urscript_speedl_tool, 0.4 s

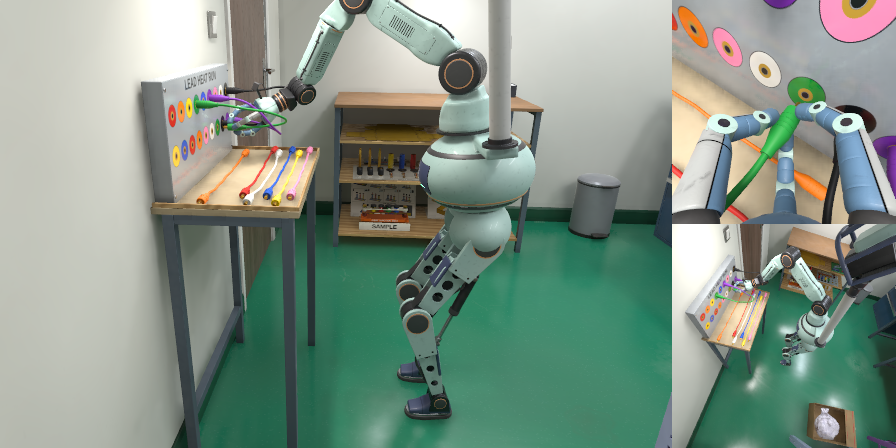R -320 306 1651, -84 43 -33, -24 25 94, 20, tips 0 -14 144, 20 11 147, -14 11 145. Base. Camera 1245, 1 36 93, 100 -1 0

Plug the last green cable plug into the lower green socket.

speedl(in_tool([0.017, 0.006, 0.020, 0.00, 0.00, 0.00]), a=5)
rq_move(246)
set_thumb([0.000, 0.000, 0.000])
set_index([0.000, 0.000, 0.000])
set_middle([0.000, 0.000, 0.000])
set_base([0.000, 0.000, 0.000])
